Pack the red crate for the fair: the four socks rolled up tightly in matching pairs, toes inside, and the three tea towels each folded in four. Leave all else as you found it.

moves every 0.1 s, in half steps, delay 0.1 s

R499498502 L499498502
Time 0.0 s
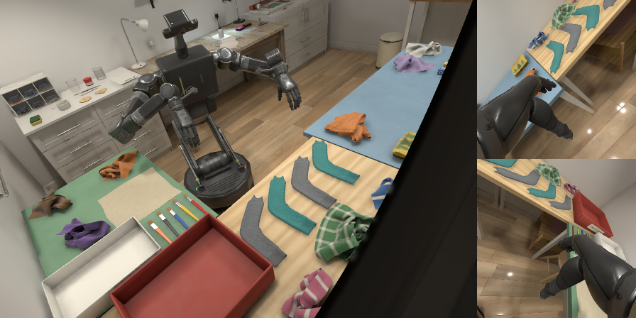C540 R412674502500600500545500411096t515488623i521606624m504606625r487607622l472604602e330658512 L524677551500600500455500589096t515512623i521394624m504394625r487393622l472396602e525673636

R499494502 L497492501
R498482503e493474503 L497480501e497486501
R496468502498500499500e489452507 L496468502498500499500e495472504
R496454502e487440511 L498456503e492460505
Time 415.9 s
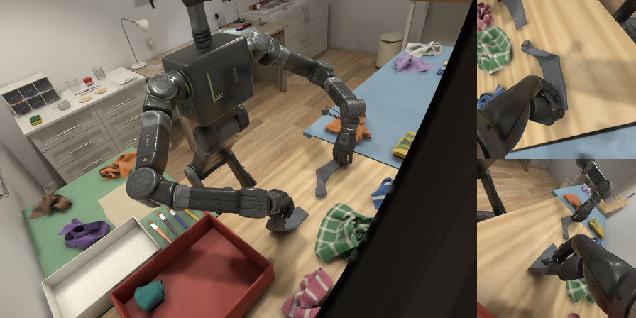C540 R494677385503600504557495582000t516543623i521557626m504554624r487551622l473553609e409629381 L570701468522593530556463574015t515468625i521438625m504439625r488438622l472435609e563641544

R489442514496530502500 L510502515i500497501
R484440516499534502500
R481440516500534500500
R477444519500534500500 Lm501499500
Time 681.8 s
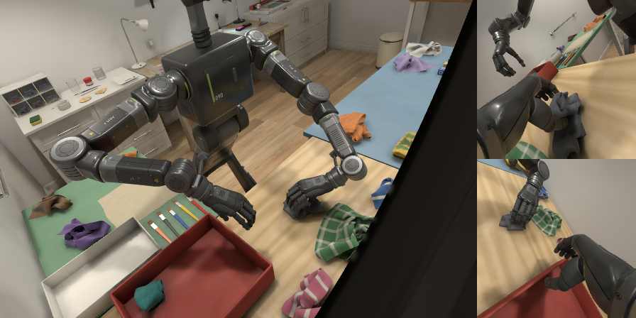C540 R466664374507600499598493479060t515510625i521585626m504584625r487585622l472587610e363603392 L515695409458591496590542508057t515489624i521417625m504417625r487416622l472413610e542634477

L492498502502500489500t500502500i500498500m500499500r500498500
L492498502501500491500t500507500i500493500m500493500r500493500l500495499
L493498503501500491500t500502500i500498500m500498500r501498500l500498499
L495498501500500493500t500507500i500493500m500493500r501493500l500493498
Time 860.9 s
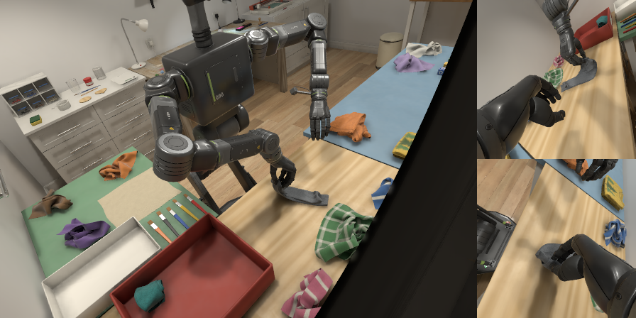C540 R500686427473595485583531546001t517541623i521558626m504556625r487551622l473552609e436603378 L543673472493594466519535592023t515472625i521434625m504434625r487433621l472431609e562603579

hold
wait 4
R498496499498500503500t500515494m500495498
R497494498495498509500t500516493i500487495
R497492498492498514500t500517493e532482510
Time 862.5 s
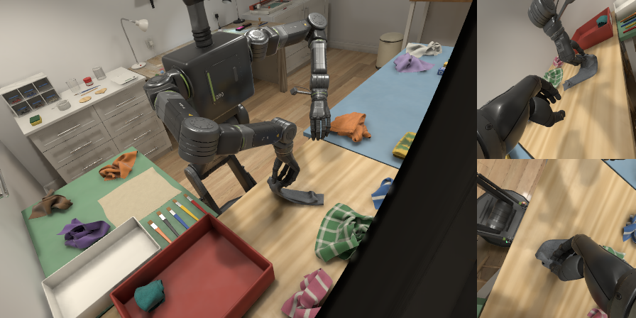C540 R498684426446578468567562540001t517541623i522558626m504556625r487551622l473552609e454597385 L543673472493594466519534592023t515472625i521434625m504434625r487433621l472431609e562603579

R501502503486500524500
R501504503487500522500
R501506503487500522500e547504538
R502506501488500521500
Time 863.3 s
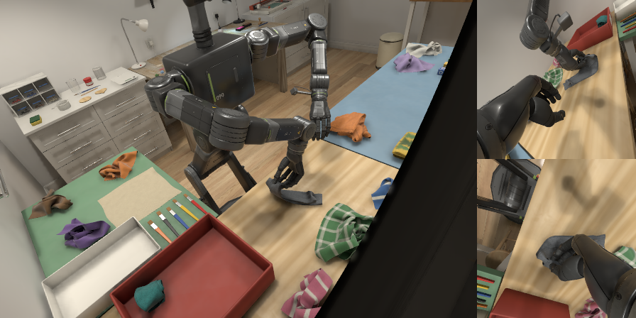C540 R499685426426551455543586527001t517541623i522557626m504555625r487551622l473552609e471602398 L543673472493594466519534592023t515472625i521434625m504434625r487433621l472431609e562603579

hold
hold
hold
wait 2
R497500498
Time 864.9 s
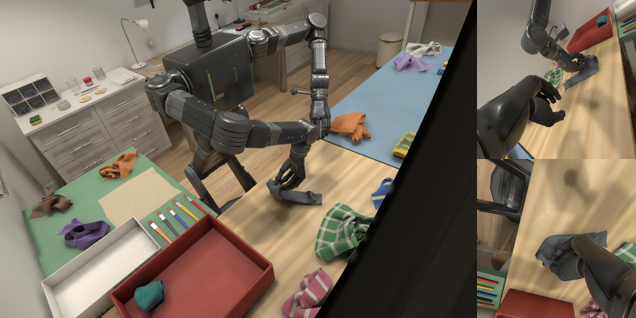C540 R499687425422548461544587521001t517541623i522557626m504555625r487551622l473552609e471605398 L543673472493594466520535592023t515472625i521434625m504434625r487433621l472431609e563602578

R509514493500526500500
R508514491500526500500
R508514491500526500500
R510514492499526497500
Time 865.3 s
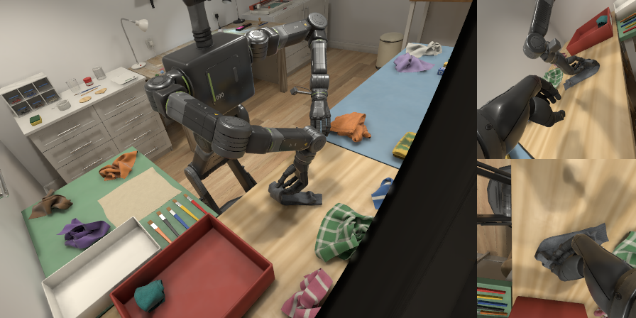C540 R501690424415548477546588513000t517541623i522557626m504555625r487551622l473552609e470609399 L543673472493594466520535592023t515472625i521434625m504434625r487433621l472431609e563602578

R510514492499526497500
R510512492499526497500
R510512492501526498500
R509512493501524498500
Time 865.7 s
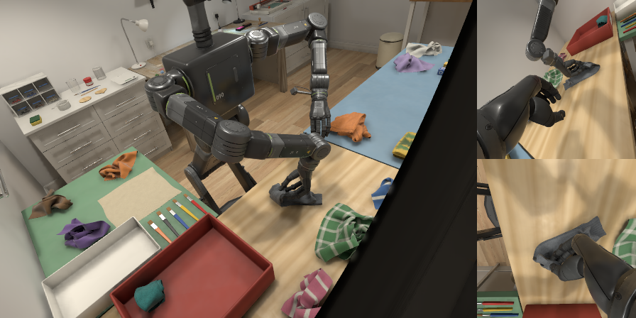C540 R504693423413549493549587503000t516541623i522557626m504555625r487551622l473552609e469612399 L543673472493594466520534592023t515472625i521434625m504434625r487433621l472431609e563602578

R507510492501520498500
R506508494498516499500e502502504
R502506497498512499500
R501502498
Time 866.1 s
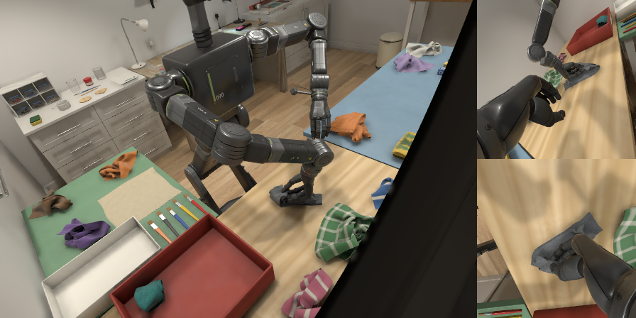C540 R506696422413550506550587496000t516541623i522557626m504555625r487551622l473552609e469614399 L543673472493594466520534592023t515472625i521434625m504434625r487433621l472431609e563602578

hold
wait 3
Lt502500500i500497501
Lt523489498i501484502m500490503r500497501
Lt545471487i503454495m499464504r499481503l497492500
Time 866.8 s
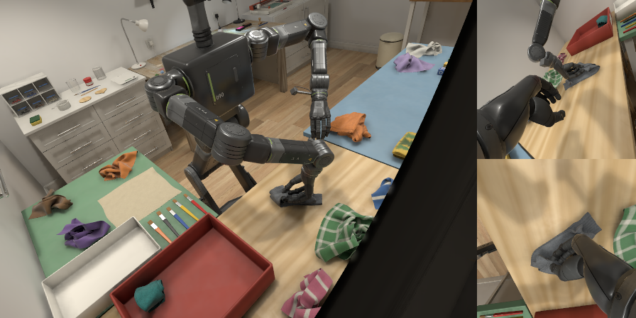C540 R506696422414550507550587495000t516541623i522557626m504555625r487551622l473552609e469614399 L543673472493594466520534592024t515472625i521433625m504434625r487433621l472431609e563602578

Lt549452471i505434478m500433492r497451497l493478497
Lt528442458i504445475m500432481r496437484l490459487
R497498501 Lt497448459m501454478r496444475l491460481
Lt489469475i501490491m501480486l494470480
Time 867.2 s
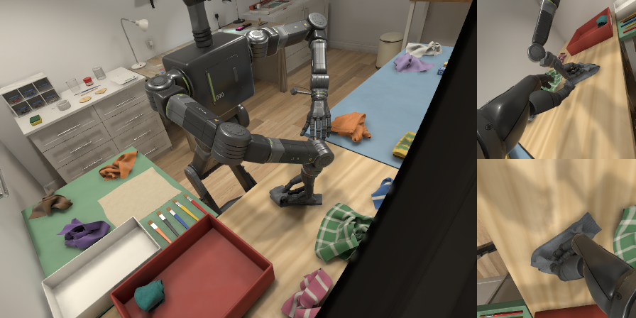C540 R506696422414550507550587495000t516541623i522557626m504555625r487551622l473552609e469614399 L543673472493594466520534592043t570429600i526370610m504372622r485388620l466409607e563602578

Lt491488491i500500499l498486488
Lt498504504i495517514m500514510r500502502
Lt495518512i491548526m499560518r502535519l501514510
Lt485532513i492576522m500595491r505583509l508553515
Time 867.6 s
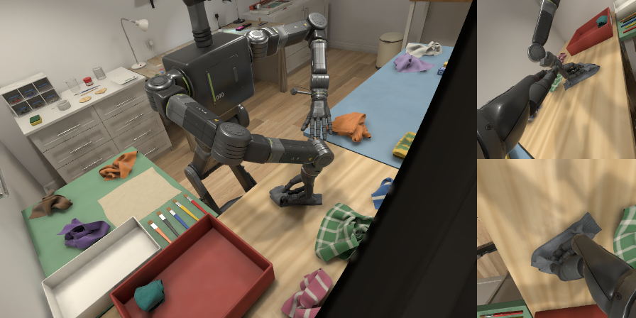C540 R506696422414550507550587495000t516541623i522557626m504555625r487551622l473552609e469614399 L543673472493594466520535592025t560399577i525364605m505354610r482358601l460379587e563602578

Lt473543504i496574509m502585457r507595468l515578490
Lt470540494i499546498m504546450r506564448l514564463
Lt478528492r503522456l512529460
Lm500501492l505505480
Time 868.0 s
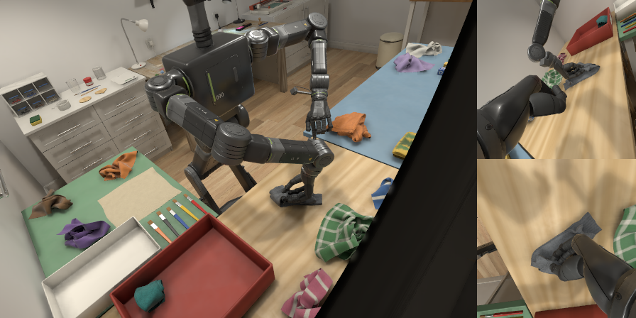C540 R506696422414550507550587495000t516541623i522557626m504555625r487551622l473552609e469614399 L543673472493594466519534592000t534441586i517447626m506455584r489458583l473457584e563602578

Li501503499m500500497l501501494
Lt498502499l501501496
Lt498501499
hold
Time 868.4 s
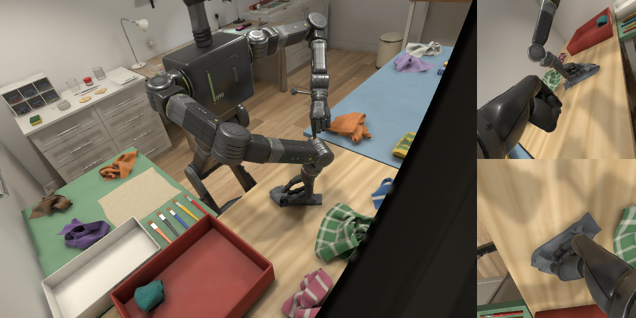C540 R506696422414550507550587495000t516541623i522557626m504555625r487551622l473552609e469614399 L543673472493594466519534592000t522455581i517452625m506456575r490460566l478462562e563602578

hold
hold
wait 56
R500498500 L489498496500496500500
L481500493498494499500
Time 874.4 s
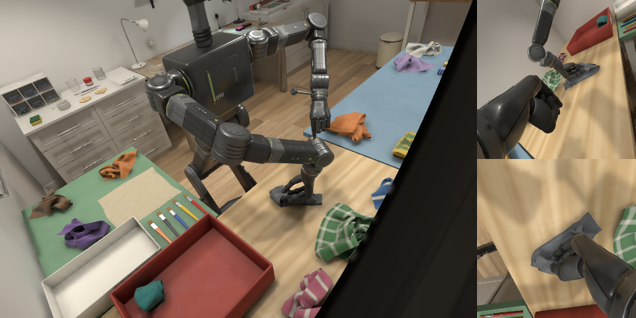C540 R506696422414550507550587495000t516541623i522557626m504555625r487551622l473552609e469614399 L543673472493594466520534592000t521455580i518452624m506456574r490460566l478462560e563602578

R500498500 L477500491497492501500
R501498498500498500500 L475498487496490500500
R504498498 L470500484494488499500
R505498499500496500500 L466500482494486499500
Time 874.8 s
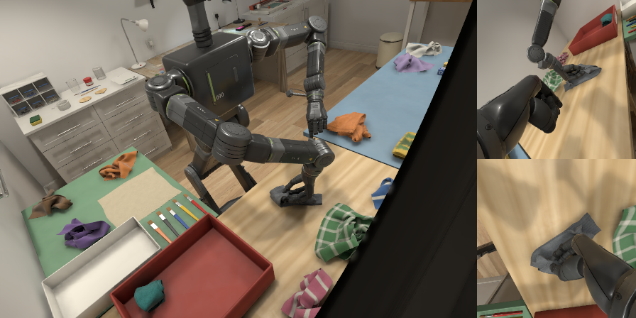C540 R507696422414550506550587496000t516541623i522557626m504555625r487551622l473552609e469615399 L539674470495593464514536592000t521455580i518452624m506456574r490460566l478462560e562606578

R504500500 L464500478491482499500
R505500499500496500500 L455504470489478498500
R507498497500496500500 L443506463488472497500
R505498496 L441508458487470499500
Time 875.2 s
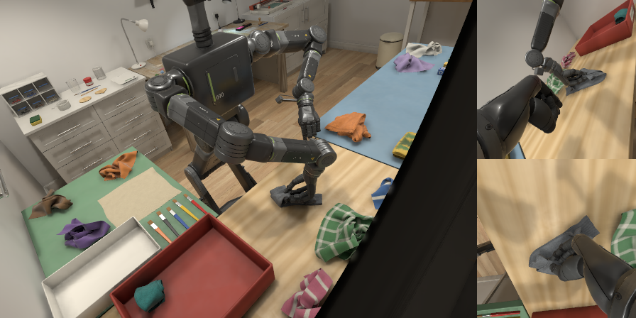C540 R508696422413550504550587497000t516541623i522557626m504555625r487551622l473552609e471615401 L531674465500591459503541591000t521456580i518452624m506456574r490460566l478462560e561618576

R503498499501498498500 L441510458487470499500
R500498500 L444512457488470497500
L444512457488470497500
L446514458488470497500e421610445
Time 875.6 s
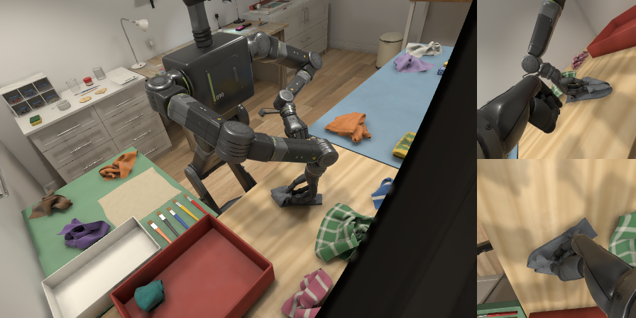C540 R509696421414550503550587498000t516541623i522557626m504555625r487551622l473552609e471615402 L520676456511587451483550585000t521455580i518452624m506456574r490460566l478462560e554643566

L447516456488470497500e413598443
L447516452492472498500e410586436
L449518446497474498500e411576428
L450520440498476499500e410564420
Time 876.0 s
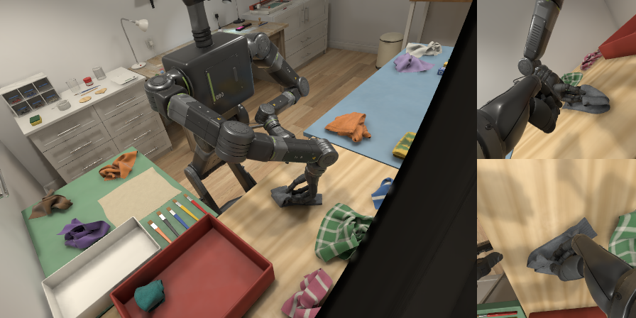C540 R509696421414550503550586498000t516541623i522557626m504555625r487551622l473552609e471615402 L510680446523582448466557575000t521456580i518452624m506456574r490460566l478462560e536664554

L451524433500476500500e410552418
L458526435500476500500e417536420
L464530439500476500500e434522420
L477534449500476500500e447512433
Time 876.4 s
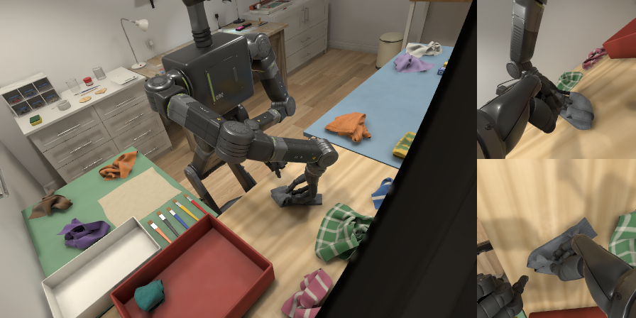C540 R509696421414550503550586498000t516541623i522557626m504555625r487551622l473552609e471615402 L500685433532582453453557568000t521456580i518452624m506456574r490460566l478462560e517675537

L489536463500480500500
L499542478500488500500
L505544491500494500500
L507536497
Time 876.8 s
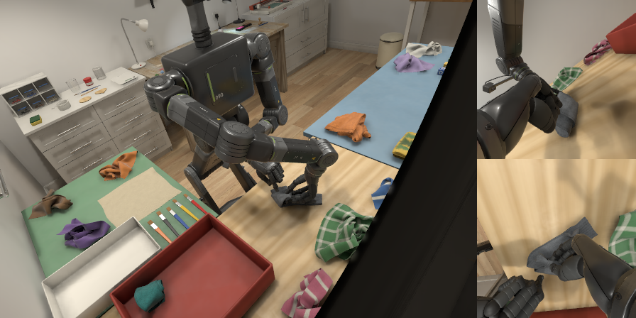C540 R509696421414550503550586498000t516541623i522557626m504555625r487551622l473552609e471615402 L498694424538582458444557560000t521456580i518452624m506456574r490460566l478462560e508677527

L505526499
L503514499
hold
Li499500500
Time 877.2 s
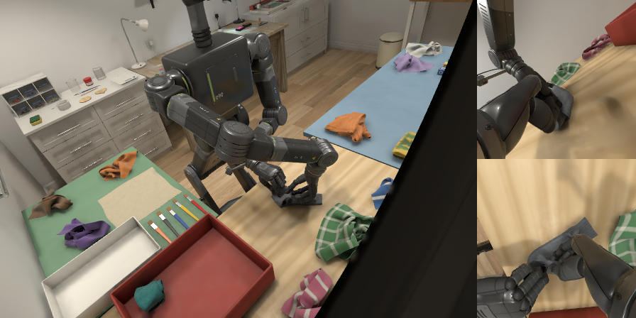C540 R509696421414550503550586498000t516541623i522557626m504555625r487551622l473552609e471615402 L499700424539582458444557560000t521456580i518452625m506456574r490460566l478462560e508677527

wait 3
R501498503
hold
hold
R500498500 Li500501499
